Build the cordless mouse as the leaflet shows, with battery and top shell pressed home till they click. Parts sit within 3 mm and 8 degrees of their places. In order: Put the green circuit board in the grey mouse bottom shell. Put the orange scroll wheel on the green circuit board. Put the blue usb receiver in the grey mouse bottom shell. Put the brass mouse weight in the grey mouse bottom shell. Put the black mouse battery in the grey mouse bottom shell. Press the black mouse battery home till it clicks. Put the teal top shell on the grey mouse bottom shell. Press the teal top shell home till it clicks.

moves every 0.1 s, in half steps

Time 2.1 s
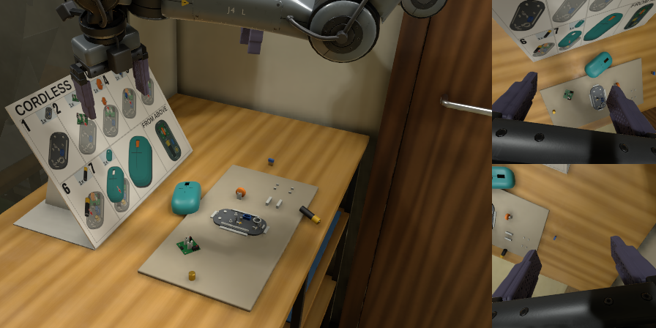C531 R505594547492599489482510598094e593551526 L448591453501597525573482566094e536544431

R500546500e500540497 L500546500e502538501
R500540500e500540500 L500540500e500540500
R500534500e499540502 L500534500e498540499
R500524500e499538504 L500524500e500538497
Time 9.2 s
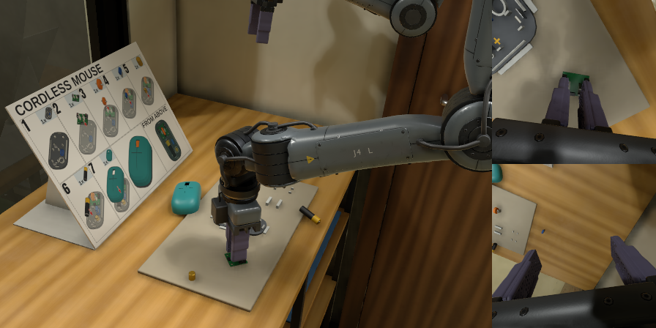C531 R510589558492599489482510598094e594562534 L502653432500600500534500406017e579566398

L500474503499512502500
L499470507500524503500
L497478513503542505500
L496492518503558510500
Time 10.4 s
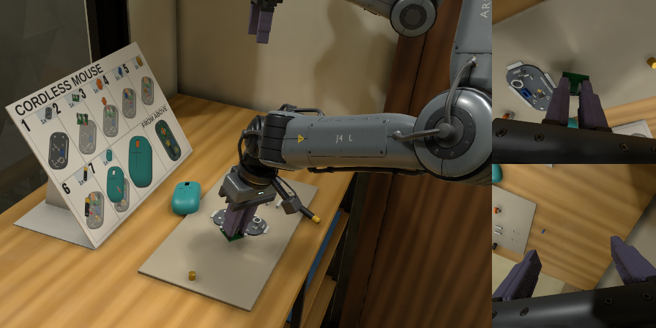C531 R510589558492599489482510598094e594562534 L501647443475596512417486445017e561556370

L497500520485572519500
L497500520480572515500
L495500522480572512500
L495498522480572509500
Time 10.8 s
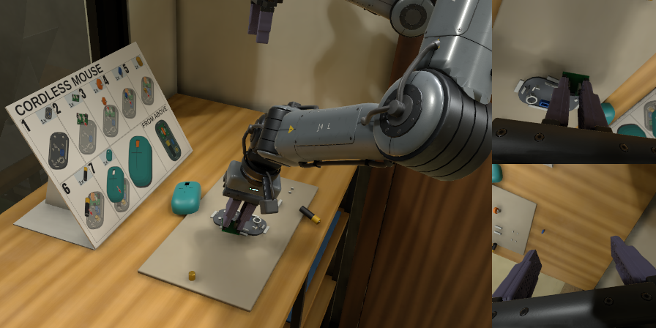C531 R510589558492599489482509598094e594562534 L500647448471594515404470500017e549552368

L497498520477572507500
L497500520475572506500
L497500520476572501500
L498500522477572497500
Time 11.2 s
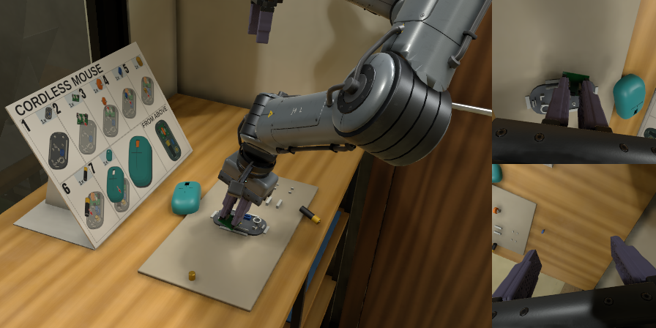C531 R510589558492599489482509598094e594562534 L499647453475596513422472556017e538550372

L497500523477574494500
L497500523477574490500
L497500520479574488500
L497500520481574488500
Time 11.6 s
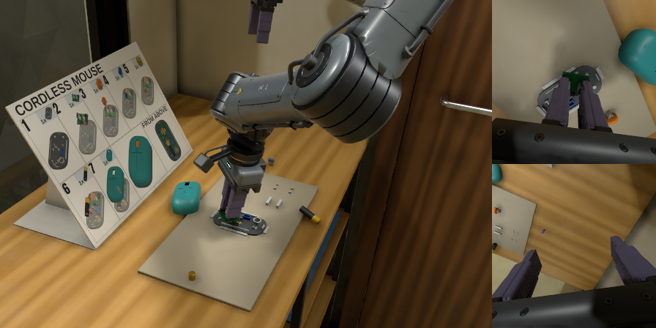C531 R510589558492599489482509598094e594562534 L498647457487599507466489593017e528549383

L497500520484574488500
L497500520487574487500
L498500519490568490500
L498502516493556492500
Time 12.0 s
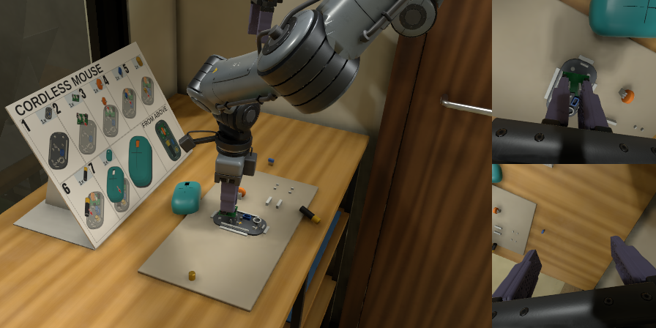C531 R510589558492599489482509598094e594562534 L498647462498600501520499598017e519546395

L500504510497536495500
L499506504500518497500
L502508501500508500500
L500506500500502500500
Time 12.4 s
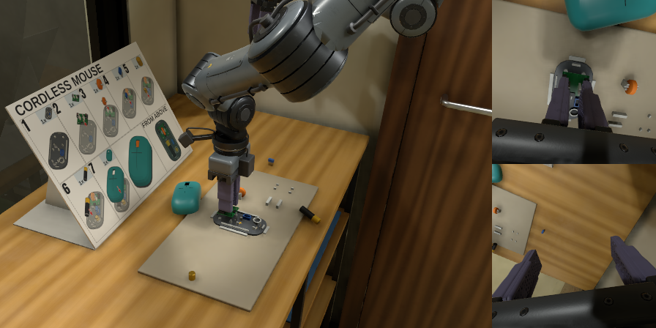C531 R510589558492599489482510598094e594562534 L498648463501600500538500592017e517545399

hold
hold
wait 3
L500502500
hold
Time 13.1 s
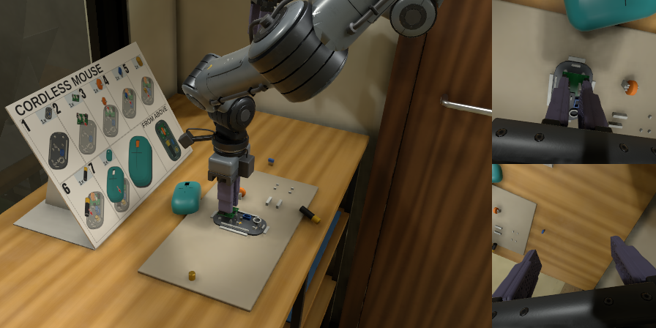C531 R510589558492599489482510598094e594562534 L497649463501600500538500592017e517545399

hold
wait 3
L500500497
L500502497
L498506499
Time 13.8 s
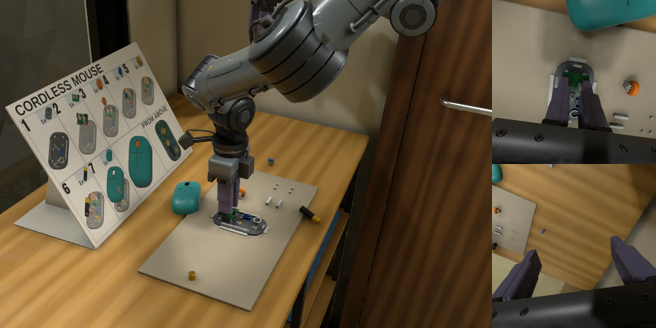C531 R510589558492599489482510598094e594562534 L497649463501600500538500592017e517545399

L500508500
L500508500
L500510500
hold
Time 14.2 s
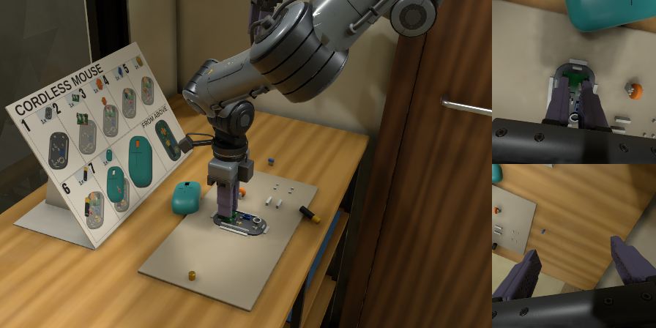C531 R510589558492599489482510598094e594562534 L497651463501600500538500592017e517546400

L502504501500500503500
L500502500
L501502498500500500500
hold
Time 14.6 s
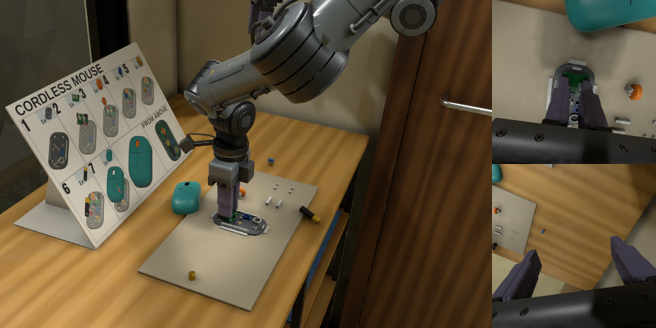C531 R510589558492599489482510598094e594562534 L497651463500600500538500592017e518546400

hold
L501502498500500500510
L501502498500500500507
hold
hold
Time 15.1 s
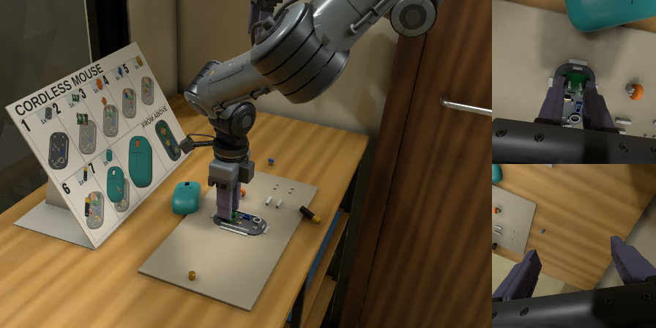C531 R510589558492599489482510598094e594562534 L498652463500600500538500592027e518546400

L500500500
hold
L500494500
L500486500
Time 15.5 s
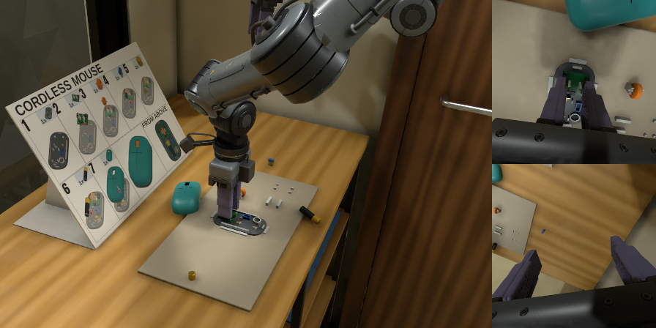C531 R510589558492599489482510598094e594562534 L498651463500600500538500592024e518546400

L501476506500500503500
L503468515502500507500
L510472536508500516511
L516486561512500527500
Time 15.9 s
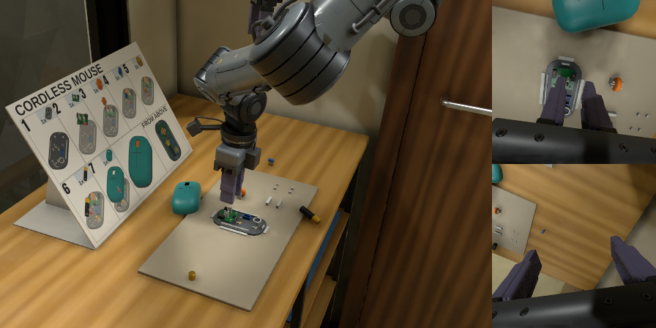C531 R510589558492599489482510598094e594562534 L499645469490599504538500592024e518545397

L523496574514500534500
L523500574514500534500
L518502555512500527500
L509504530508500516500
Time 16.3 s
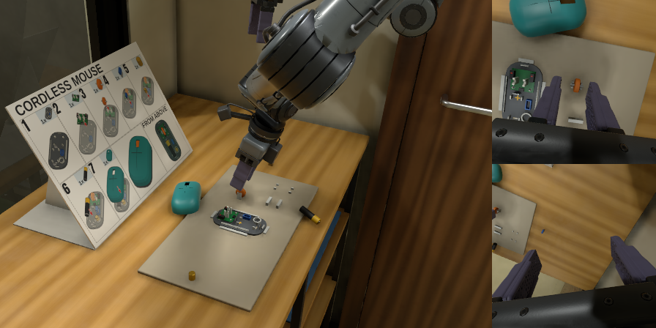C531 R510589558492599489482510598094e594562534 L503645482469594513538500592035e520547399

L503506512
hold
L500502503
L500502500
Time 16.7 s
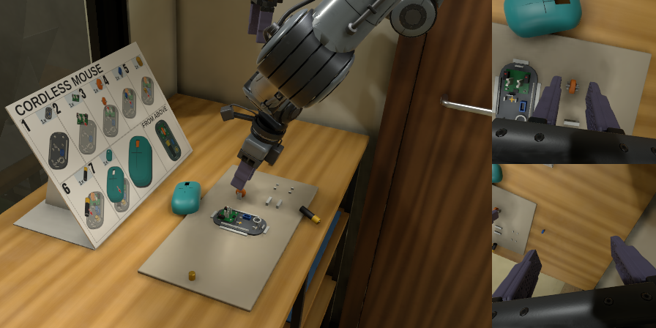C531 R510589558492599489482510598094e594562534 L503646483468594513538500592035e520548401

hold
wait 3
L500504500
L500508500
L500516500
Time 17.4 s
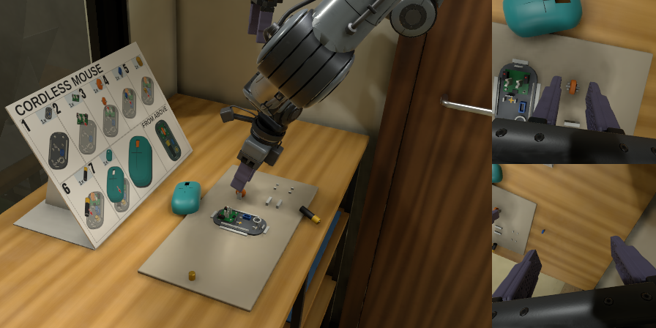C531 R510589558492599489482510598094e594562534 L503647483468594513538500592035e520548401

L500522500
L500524500
L500524500
L502518501
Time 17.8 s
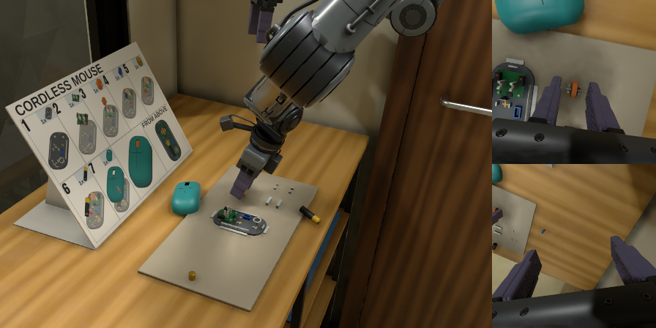C531 R510589558492599489482510598094e594562534 L503652483468594513538500592035e521549403

L502510501
hold
hold
L500500500500500500483
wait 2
